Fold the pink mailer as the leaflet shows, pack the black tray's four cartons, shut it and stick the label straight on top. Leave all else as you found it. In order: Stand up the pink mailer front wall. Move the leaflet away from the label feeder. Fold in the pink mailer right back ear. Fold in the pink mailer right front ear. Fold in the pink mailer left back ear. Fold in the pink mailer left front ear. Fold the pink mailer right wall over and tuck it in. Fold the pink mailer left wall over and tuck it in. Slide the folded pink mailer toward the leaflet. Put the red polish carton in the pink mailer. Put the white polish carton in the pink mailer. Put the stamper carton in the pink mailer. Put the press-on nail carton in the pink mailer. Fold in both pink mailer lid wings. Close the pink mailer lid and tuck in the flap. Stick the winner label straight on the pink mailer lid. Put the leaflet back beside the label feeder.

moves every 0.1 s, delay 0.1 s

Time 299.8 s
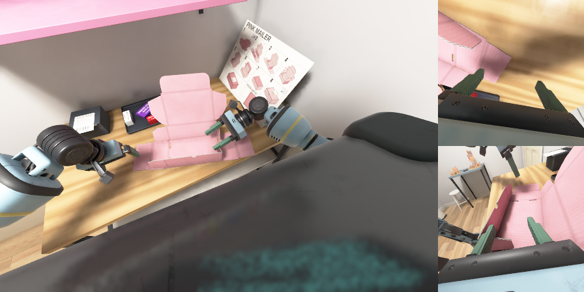C557 R491622336417538460457501590068e590599302 L410626319492594533409507459100e378575235

L513511516504500502500
L520504495502500501500
L524500482
L528500478
L531502481498499503500
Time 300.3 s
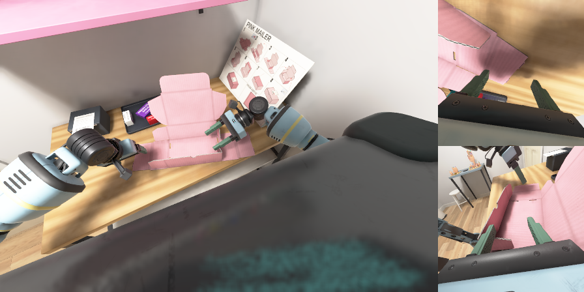C557 R491622336417538460457501590068e590599302 L420630320490592538409507459089e381579237

L535503486497499505500
L537502498498499504500
L534502509499499502500e523505527
L527502518499500501500
L517501523
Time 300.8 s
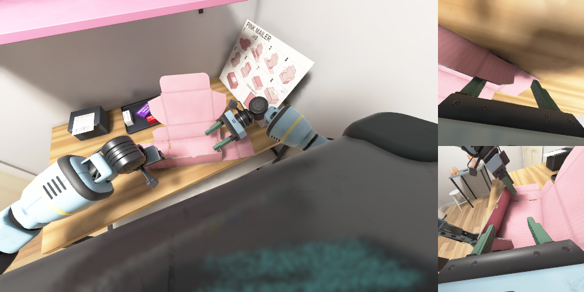C557 R491622336417538460457501590068e590599302 L438631318484592535410501457089e392583249

L509501522
L504500519
L501501511
L500499503
L498492494499500499500
